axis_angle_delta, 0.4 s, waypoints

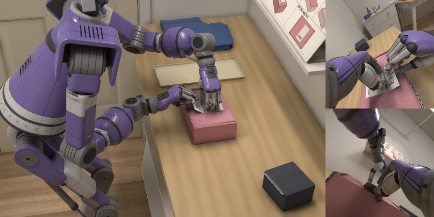R 433 1 855, 88 -1 -47, 47 -1 88, 6, tips 16 29 125, 16 57 125, 6 45 67, -10 42 60. L 477 -3 840, -6 -2 -100, -17 98 -1, 26, tips 16 -26 124, 21 -66 125, 4 -67 124, -13 -69 122. Base. Camera 56 -1505 2023, 14 78 -61, 99 -17 0

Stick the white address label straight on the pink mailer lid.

right position: -2.6 -0.1 0.2; rotation: 0.51 0.33 0.80 0.1; gripper: 0.8; thumb: 0.0 0.0 -0.2; index: -0.1 0.4 0.0; middle: 0.0 -0.1 0.6; ring: 0.0 -0.2 0.5
left position: -0.1 0.1 -0.8; rotation: 0.30 0.94 0.14 0.5; gripper: 1.7; thumb: 0.0 -0.6 -0.1; index: 0.0 0.3 0.0; middle: 0.0 0.1 0.1; ring: 0.0 0.0 0.0
base: 0.0 0.0 0.0
